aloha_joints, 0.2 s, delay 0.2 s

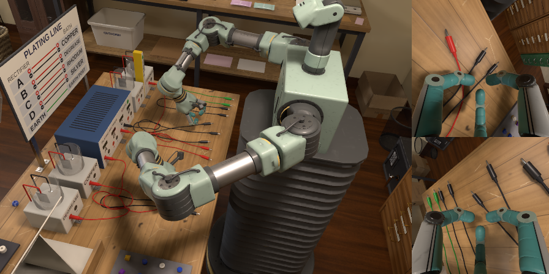R joints 89 24 -116 94 141 -110 68, 401 -184 887, -43 -30 -85, 70 49 -52, 23, tips 0 -20 133, 17 10 132, -17 10 133. L joints 81 43 -102 100 141 -112 88, 372 243 889, -50 3 -86, -86 7 50, 23, tips 0 19 133, 17 -10 133, -17 -10 132. Torso joints 407. Base. Camera 194 903 1829, 11 -71 -69, -98 -20 6
[1.410, 0.755, -1.773, 1.742, 2.458, -1.959, 1.531, 0.16, 0.000, 0.019, 0.133, 0.017, -0.010, 0.133, -0.017, -0.010, 0.132, 1.557, 0.415, -2.017, 1.634, 2.453, -1.925, 1.178, 0.16, 0.000, -0.020, 0.133, 0.017, 0.010, 0.132, -0.017, 0.010, 0.133, 0.407, 0.000, 0.000, 0.000]

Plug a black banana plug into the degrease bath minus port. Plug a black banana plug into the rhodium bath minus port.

[1.322, 0.794, -1.738, 1.701, 2.503, -1.835, 1.665, 0.16, 0.000, 0.020, 0.133, 0.016, -0.010, 0.133, -0.017, -0.010, 0.132, 1.522, 0.433, -2.055, 1.560, 2.542, -1.881, 1.256, 0.16, 0.000, -0.019, 0.133, 0.017, 0.010, 0.133, -0.017, 0.010, 0.133, 0.407, 0.000, 0.000, 0.000]
